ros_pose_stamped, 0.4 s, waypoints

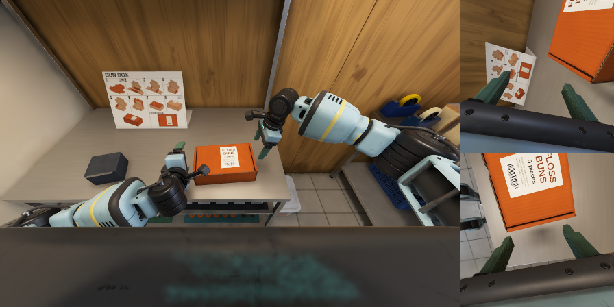R 521 -117 971, 4 21 -98, 99 8 6, 85. L 447 164 999, 90 10 -42, -42 -3 -91, 90. Base. Head 0 50. Camera 104 -1 1428, 64 0 -77, 0 -100 0
right_pose: {position: {x: 0.5212, y: -0.1166, z: 0.9714}, orientation: {x: -0.671, y: -0.733, z: -0.093, w: 0.056}}
right_gripper: {position: 0.0848}
left_pose: {position: {x: 0.4469, y: 0.1643, z: 0.9986}, orientation: {x: -0.622, y: 0.569, z: -0.357, w: 0.404}}
left_gripper: {position: 0.0897}
base: {forward: 0.0000, left: 0.0000, turn_left: 0.000}
head: {pan: -0.002, tilt: 0.874}

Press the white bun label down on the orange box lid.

right_pose: {position: {x: 0.5091, y: -0.2265, z: 1.0014}, orientation: {x: -0.672, y: -0.733, z: -0.090, w: 0.057}}
right_gripper: {position: 0.0899}
left_pose: {position: {x: 0.4460, y: 0.1646, z: 0.9974}, orientation: {x: -0.621, y: 0.571, z: -0.355, w: 0.403}}
head: {pan: 0.002, tilt: 0.873}
